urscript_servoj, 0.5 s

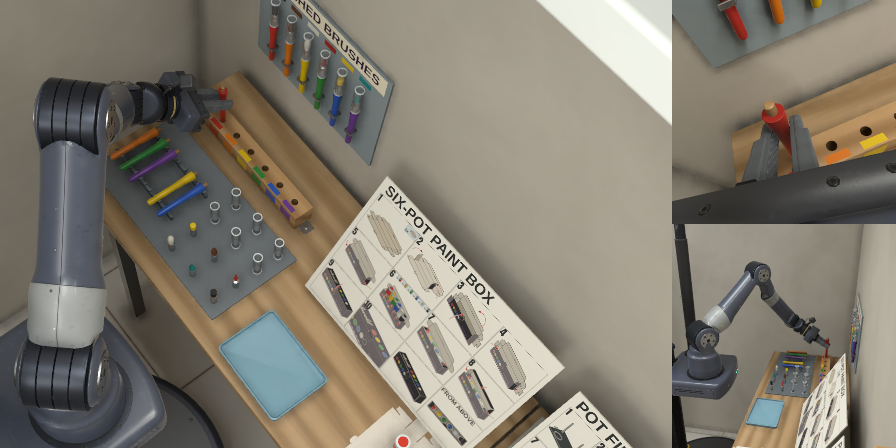R joints -45 55 82 -92 47 130, 594 309 117, 85 -17 -49, -20 -98 0, 14. Torso joints 510. Base. Camera 8 -443 1509, 37 27 -89, 74 -66 11
servoj([-0.7893, 0.9681, 1.4350, -1.6013, 0.8135, 2.2619])
rq_move(222)
set_torso([0.510])
set_base([0.000, 0.000, 0.0000])

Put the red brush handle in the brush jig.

servoj([-0.7891, 1.0435, 1.4219, -1.6580, 0.8162, 2.3458])
rq_move(255)
